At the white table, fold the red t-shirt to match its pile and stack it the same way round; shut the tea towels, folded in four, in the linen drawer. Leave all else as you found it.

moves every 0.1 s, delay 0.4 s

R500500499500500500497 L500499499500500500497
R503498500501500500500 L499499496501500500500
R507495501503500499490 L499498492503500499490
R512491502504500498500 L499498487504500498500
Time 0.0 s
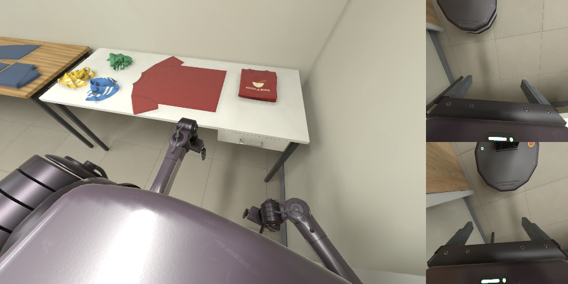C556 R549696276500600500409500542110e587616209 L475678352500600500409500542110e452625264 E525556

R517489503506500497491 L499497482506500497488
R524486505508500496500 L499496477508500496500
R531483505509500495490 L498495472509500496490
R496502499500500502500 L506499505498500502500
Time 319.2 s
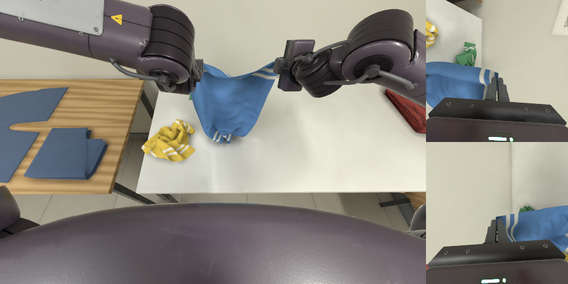C560 R550575365499547588500588453001e621549277 L483575365500547588500412547002e419505295 E500560

R499492498e499493502 L499492499e500494501
R499484499e499485502 L499484499e501486502
R498478499e499479502 L499478498e500481501
R498474498e498478504 L499474498e499480499
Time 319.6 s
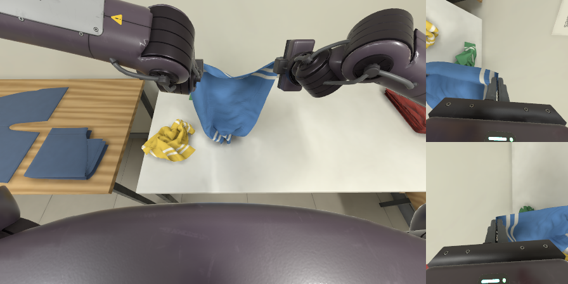C560 R550574365499547588500588453001e621549277 L483575365500547588500412547002e419505295 E500560

R499475498e498480503 L498476498e499481500
R499478498e499481502 L498479498e500481502
R499479499e499480502 L499480499e501481502
R499478499e499480502 L500478499e501481501
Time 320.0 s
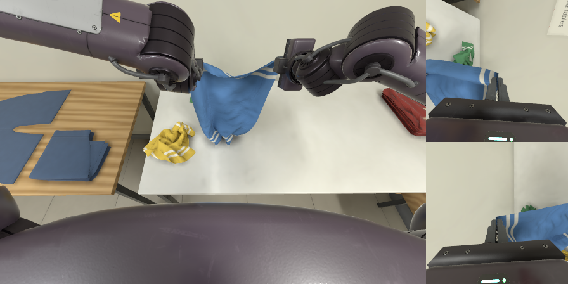C560 R550574365499547588501588453001e621550277 L483574365500547588500412547002e418506295 E500560

R499480498e499481502 L499480498e501482501
R499480498e499482501 L499481498e501482502
R499479498e499481501 L499479498e500482502
R499480498e499480501 L499480498e501482502
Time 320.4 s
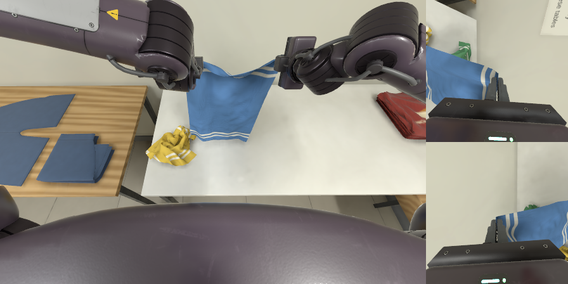C560 R550573365499547588500588453001e620549278 L483573365500547588500412547002e418506294 E500560

R499486499e500483500 L499487499e502484504
R499494499 L499495499
hold
hold
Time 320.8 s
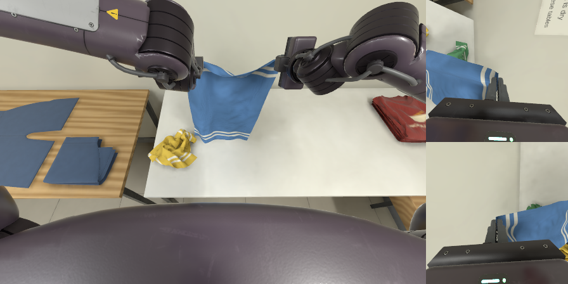C560 R550573365499547588500588453001e620549278 L483573365500547588500412547002e418506294 E500560

hold
hold
E500499
R498498498 E500484
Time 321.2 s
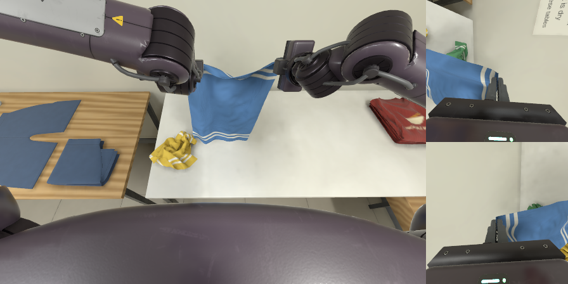C560 R550575365499547588500588453001e621549277 L483575365500547588500412547002e419506295 E500560

E500458
E500433
E500425
E500441
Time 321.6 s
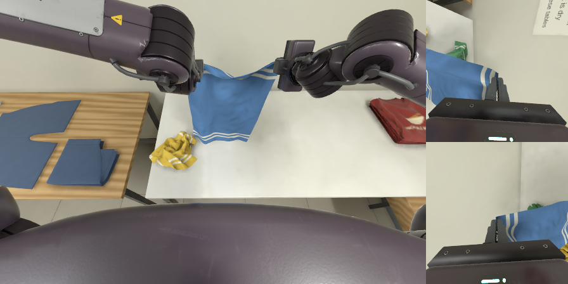C560 R550575365499547588500588453001e621549277 L483575365500547588500412547002e419505295 E500560

hold
hold
hold
hold
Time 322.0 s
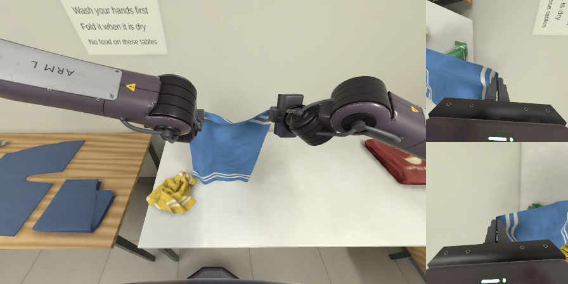C545 R550579361499547588500588453001e621553273 L483579361500547588500412547002e418510291 E500545

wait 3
B500498500
B501494500
B503489500
B505483500
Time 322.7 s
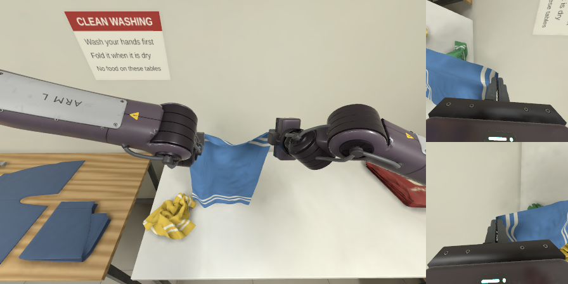C540 R550581360499547588500588453001e621555272 L483581360500547588500412547002e418511290 E500540

B507477500
B508471500
L503499499 B509466500
B510462500
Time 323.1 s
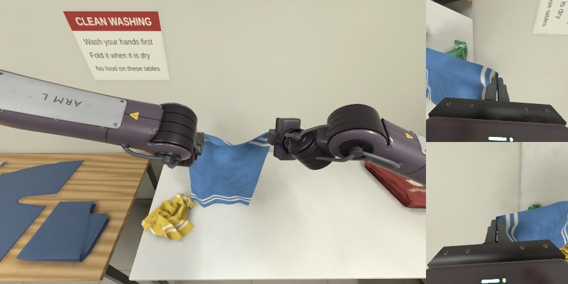C540 R550580360499547588501588453001e621555273 L483581360500547588499412547002e419512290 E500540

B511458500
B512454500
B513450500
B515448500
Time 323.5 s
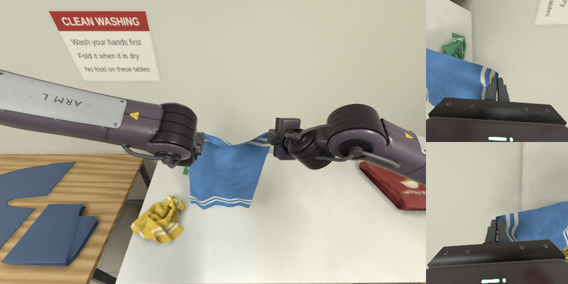C540 R550581360499547588501588453001e619555272 L483581360500547588500412547002e417512289 E500540

B515445500
B516443500
B516441501
B516440501
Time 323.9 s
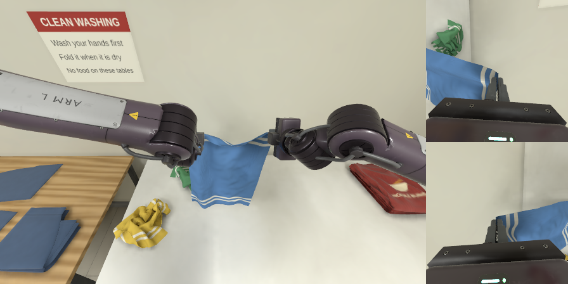C540 R550580360499547588501588453001e618555272 L483581360500547588500412547002e416512289 E500540

B516440500
B516440500
B516441500
B516442500
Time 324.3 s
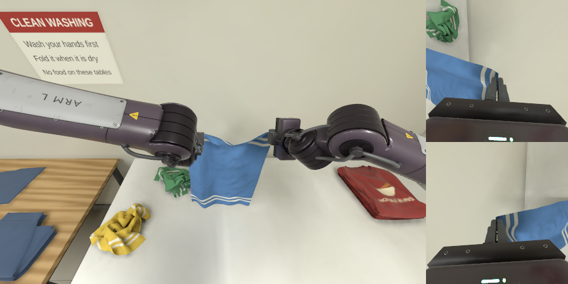C540 R550581360499547588500588453001e617555271 L483581360500547588500412547002e415511289 E500540

B515444500
B514446500
B514448500
B513452500
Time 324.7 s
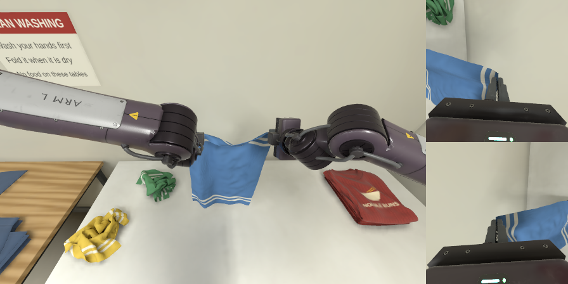C540 R550581360499547588500588453001e617555272 L483581360500547588500412547002e415511289 E500540

B512456500
B511460500
B510464500
B508469500
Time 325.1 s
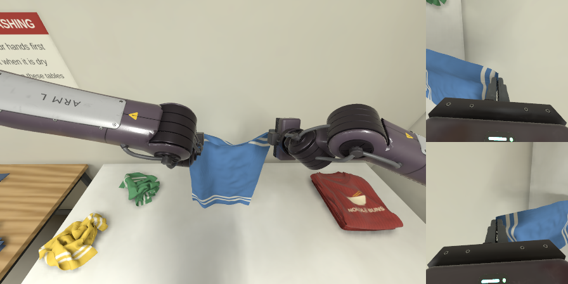C540 R550581360499547588500588453001e617555272 L482581360500547588500412547002e415511289 E500540

B507474500
B506480500
B504486500
B502491500
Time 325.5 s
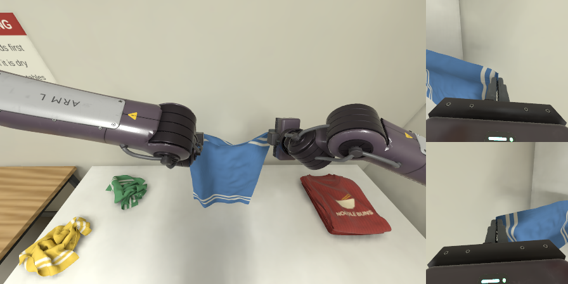C540 R549581360499547588500588453001e618555272 L482581360500547588500412547002e415511289 E500540

hold
hold
hold
hold
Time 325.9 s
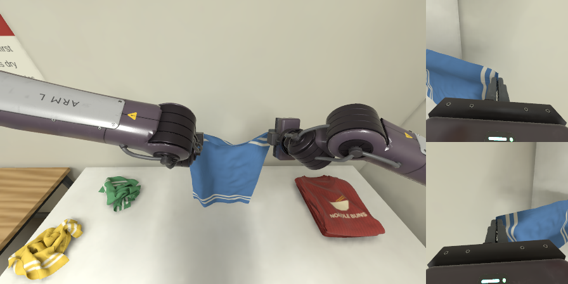C540 R549581360499547588500588453001e619555272 L482581360500547588500412547002e416511289 E500540

hold
hold
E500507
E500525
